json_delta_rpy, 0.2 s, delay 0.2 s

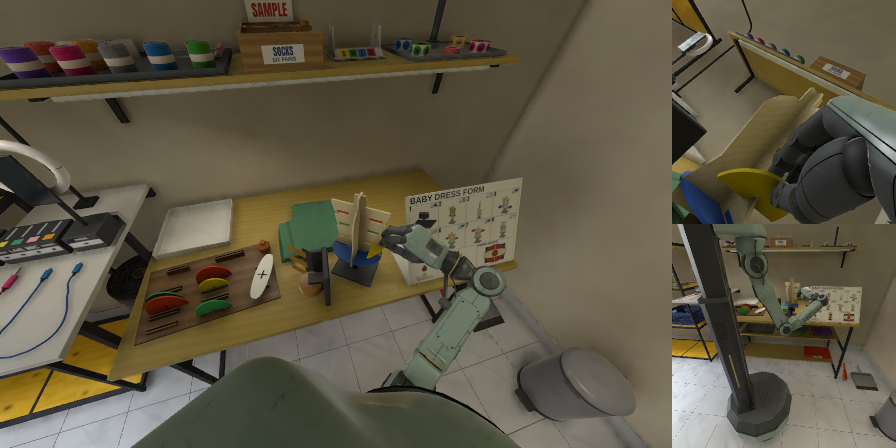R 471 296 994, -10 81 -57, -24 54 81, 0, tips 17 49 148, 30 65 149, 7 67 150, -13 52 68. Base. Head 51 46. Camera 82 61 1521, 44 54 -72, 77 -63 0

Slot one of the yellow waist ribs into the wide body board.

{"arm": {"position": {"x": 0.2, "y": 1.2, "z": -1.5}, "rotation": {"roll": 5.5, "pitch": 2.9, "yaw": 0.1}}}
